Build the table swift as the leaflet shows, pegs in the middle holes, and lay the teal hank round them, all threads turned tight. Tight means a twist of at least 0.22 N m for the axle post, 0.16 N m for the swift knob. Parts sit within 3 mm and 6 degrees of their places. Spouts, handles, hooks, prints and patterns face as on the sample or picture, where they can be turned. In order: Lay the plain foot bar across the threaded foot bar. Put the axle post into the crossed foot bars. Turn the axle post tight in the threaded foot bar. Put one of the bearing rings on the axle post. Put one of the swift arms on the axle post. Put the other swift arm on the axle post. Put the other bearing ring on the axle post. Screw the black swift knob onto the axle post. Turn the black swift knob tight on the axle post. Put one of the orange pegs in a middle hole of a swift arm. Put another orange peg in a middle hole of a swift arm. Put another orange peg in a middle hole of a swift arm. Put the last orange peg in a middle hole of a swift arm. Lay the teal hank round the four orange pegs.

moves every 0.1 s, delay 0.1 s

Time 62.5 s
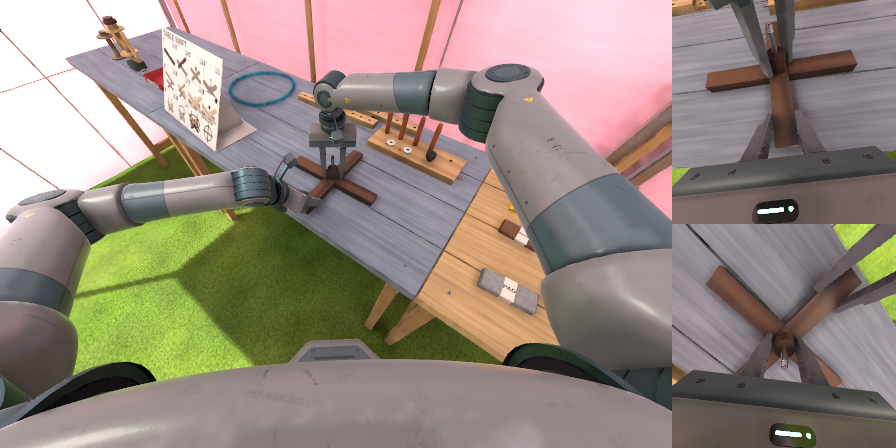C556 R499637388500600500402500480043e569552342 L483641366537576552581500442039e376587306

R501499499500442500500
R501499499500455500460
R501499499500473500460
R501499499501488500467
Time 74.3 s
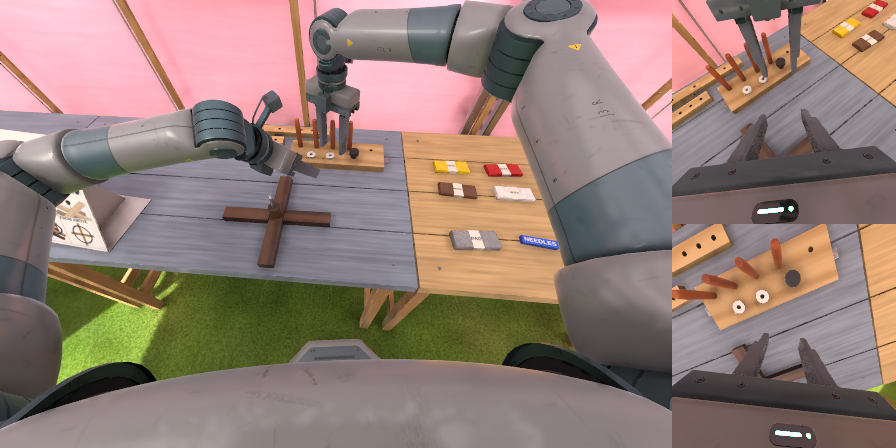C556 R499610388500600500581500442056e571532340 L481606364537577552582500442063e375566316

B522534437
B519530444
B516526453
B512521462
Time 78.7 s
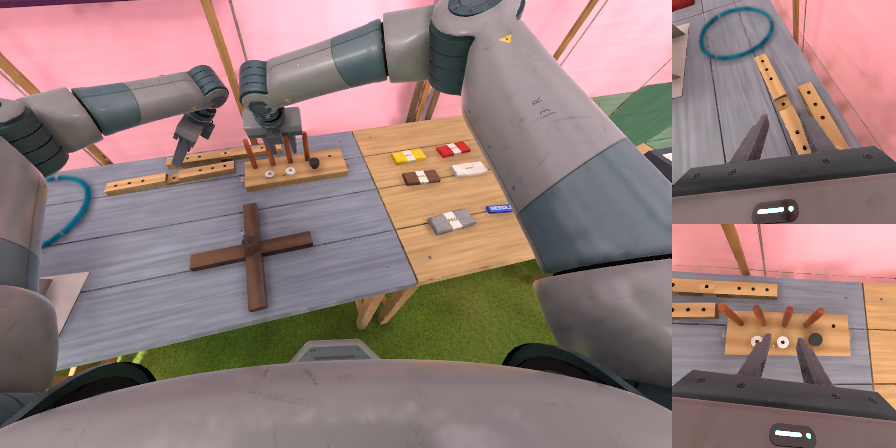C556 R459613390492586550598500517048e545530339 L379620390435576497495500600057e382554319

R464507499513479505500e494513502 L481517502500481501500
R471512499512480505500e499517503 L489519500501487501500
R478516498510483505500e502518503 L495518500501492501500
R488519498507488504500 L498513499
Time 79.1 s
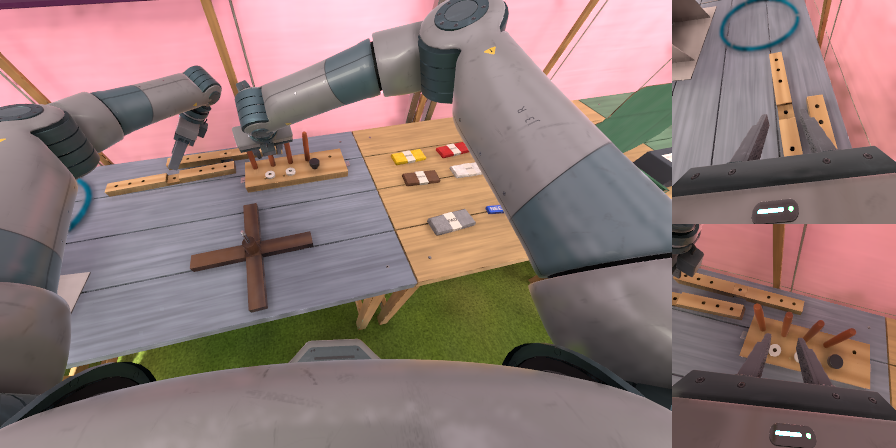C556 R448617390476578558592500539048e544534340 L373626391437576483474500597057e389559323

R494519498504493502500
R499513499
hold
hold
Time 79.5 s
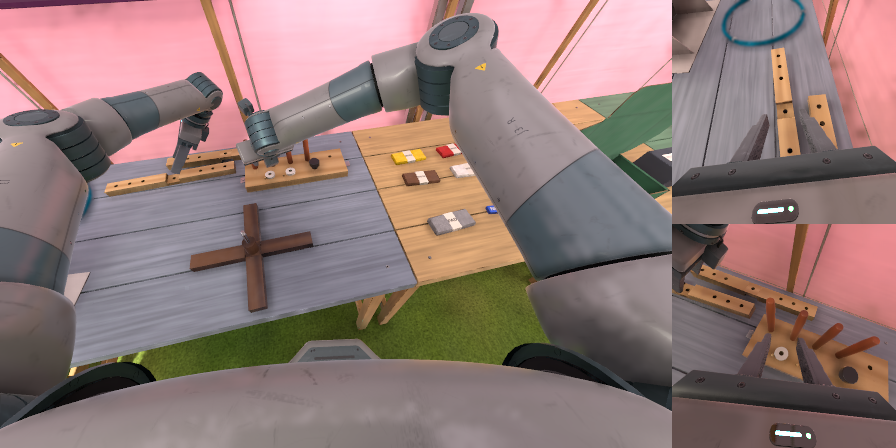C556 R445623390469575559588500547048e544538340 L372629391437576482472500596057e389560323

hold
R501499499
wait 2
R501508499501500501500 L502508500
R501516500 L503517500
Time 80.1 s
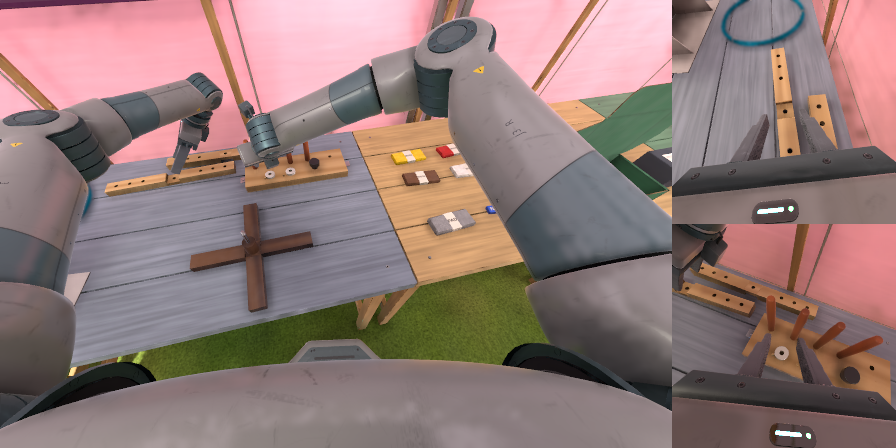C556 R445623390469574559588500547048e544539341 L372629391437576482472500596057e389560323

R502525500 L503525500
R502526500 L502527500
R501525499e495520500 L501524500
R501519499 L501520499
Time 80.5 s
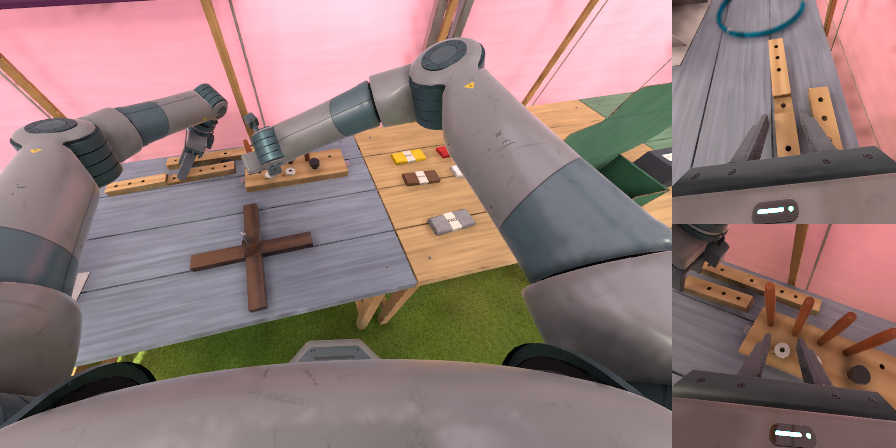C556 R446632390468574559588500547048e544546341 L373638391437575482472500596057e392565324

R501512498 L501512499
hold
R501501499
hold
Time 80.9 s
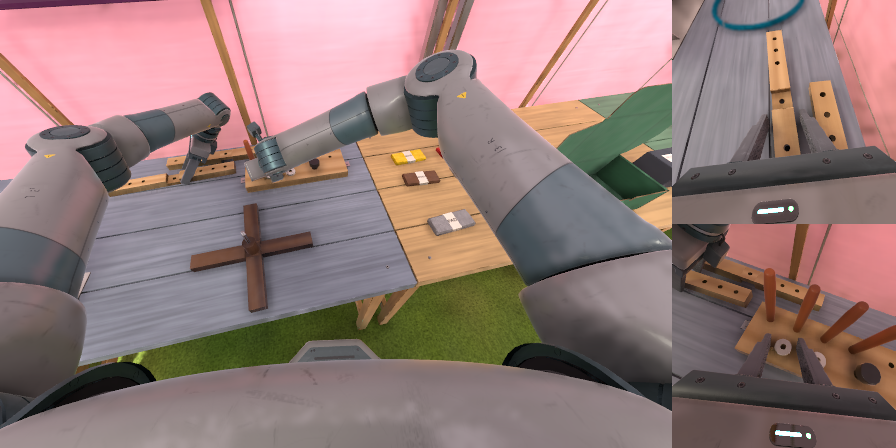C556 R446635390468574560588500547048e543548341 L373641391437575482472500596057e393567324

R501499499500500500460 L501499498500501500460
R501499499500500500460 L501499498500500500460
R501499499500500500463 L501499498500500500460
L501499498500500500490
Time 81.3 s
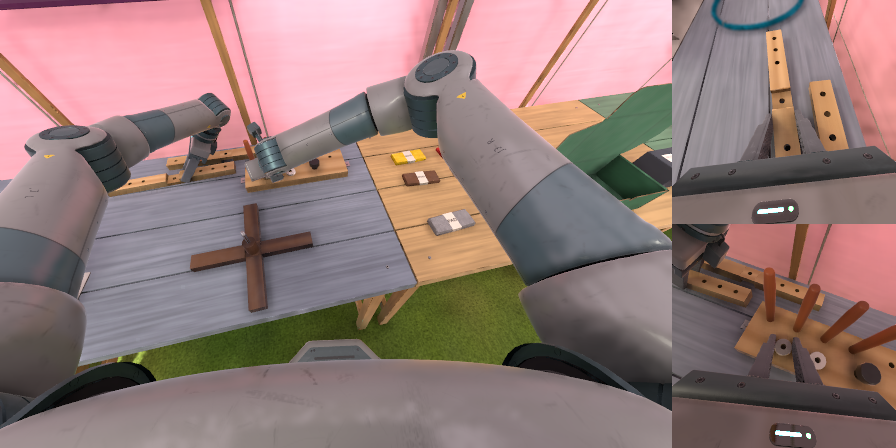C556 R446635390468574559588500547030e543548341 L373641391437576482473500596039e393567324

L501498499500500500490
L501498499500500500490
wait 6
L501498498
hold
hold
hold
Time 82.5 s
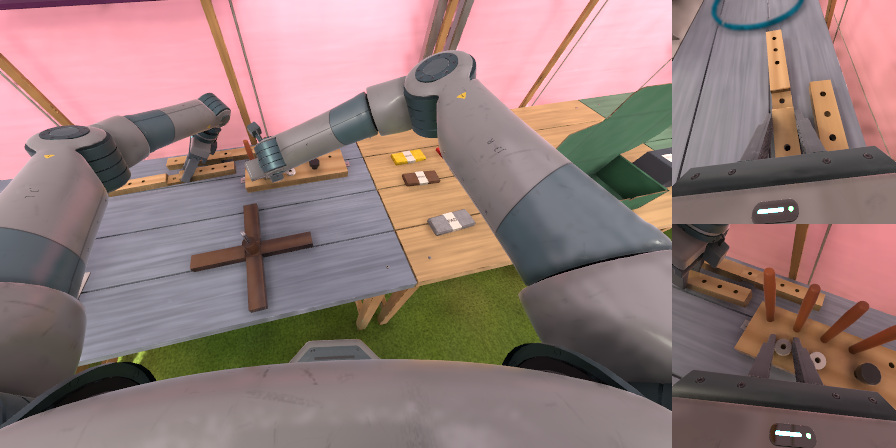C556 R446635390468574559588500547030e543548341 L373641391437576482473500596039e393567324

R500489498500499500500 L501490498
R500478496500497500500 L501483498
R501466486500493500500e510475501 L501476499
R502460472500489500500e518469501 L501475498
R503461457500486500500e521466500 L502481499
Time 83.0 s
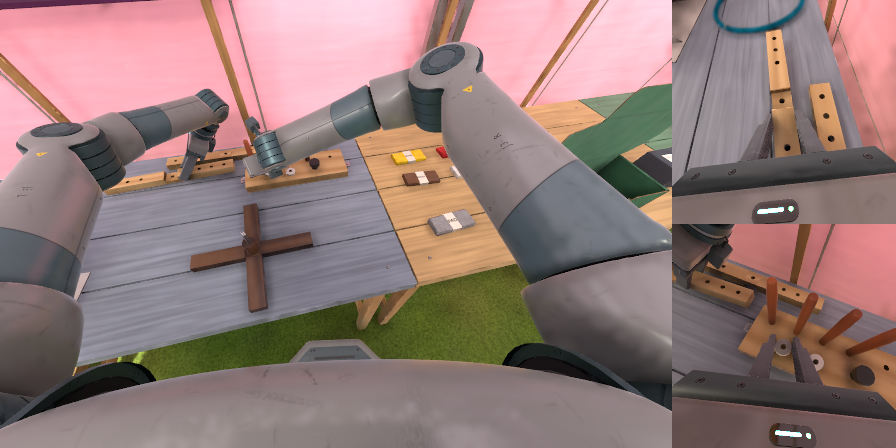C556 R445630389467574559587500549030e545544341 L373638391437576482473500596039e392565323

R502464445500484500500e521469499
R502467439500483500500e520471498 L501495499
R502469436500483500500e518471497 L501497499500500501500
R503469435500482500500
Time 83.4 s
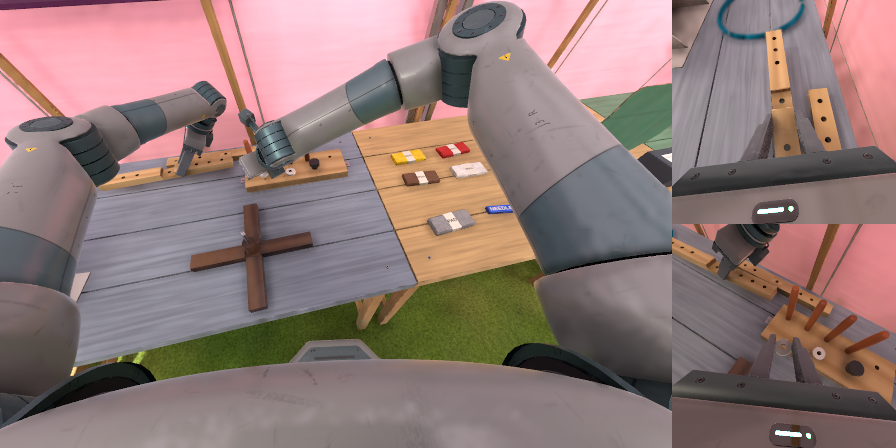C556 R446618374458574553578500563030e552533341 L373634391437576482473500596039e391562323

R504470435499482500500
R504472439499483499500e513475495
R503477444499485499500e508478495
R502489454500487500500e505488497
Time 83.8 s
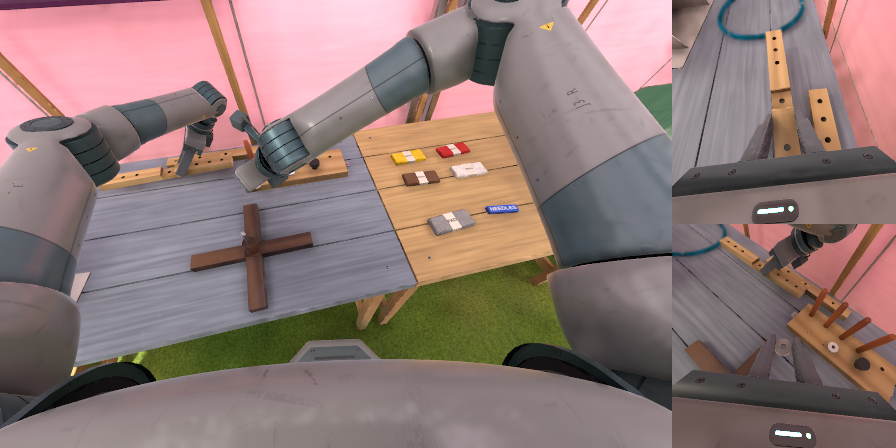C556 R447609353448574543564500577030e558525340 L373634391437576482473500596039e391563324

R502501465500490500500
R502511478500493500500
R502515488
R501512495
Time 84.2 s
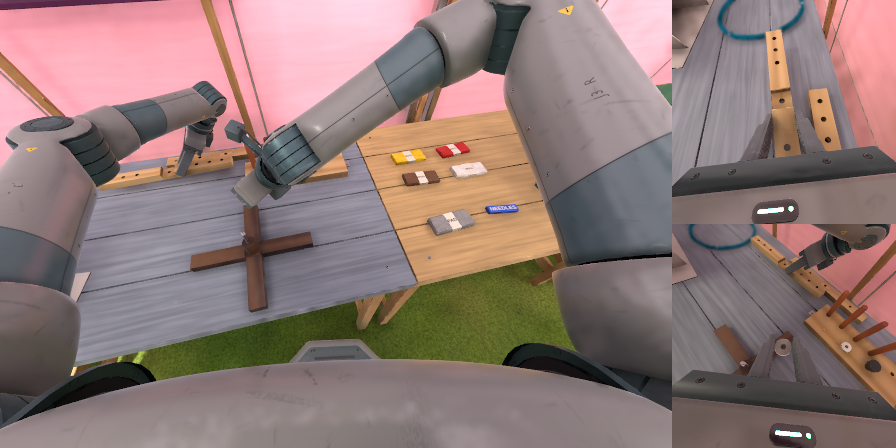C556 R447608341444574536554500584030e559523340 L373634391437576482473500596039e391563324

hold
hold
hold
hold
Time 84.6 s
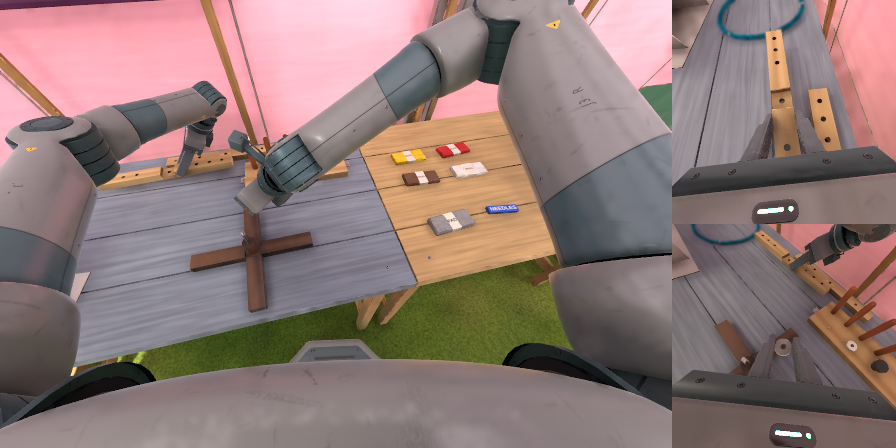C556 R447611340443574536553500585030e559525340 L373634391437576482473500596039e391562324

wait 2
R499499488
R497499478e491503501
R495500467e485505501
R494500464e480504500
